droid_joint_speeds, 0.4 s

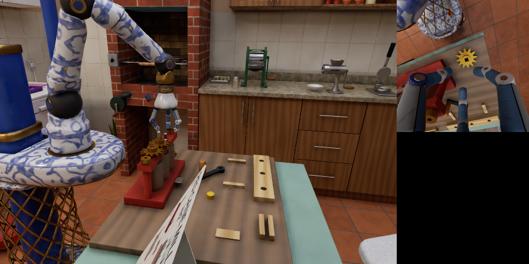R joints 30 20 64 124 -24 50 9, 375 152 140, 0 -1 -100, 77 64 -1, 47, tips 0 -31 146, 28 15 147, -27 16 146. Torso joints 525. Base. Camera 688 -783 496, -18 92 -35, 98 20 1

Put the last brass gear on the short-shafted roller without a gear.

[-0.50, 0.29, -0.44, 0.11, -0.42, -0.33, 0.53, 0.67, 0.000, 0.000, 0.000, 0.000, 0.000, 0.000, 0.000, 0.000, 0.000, 0.000, 0.000, 0.000, 0.000]
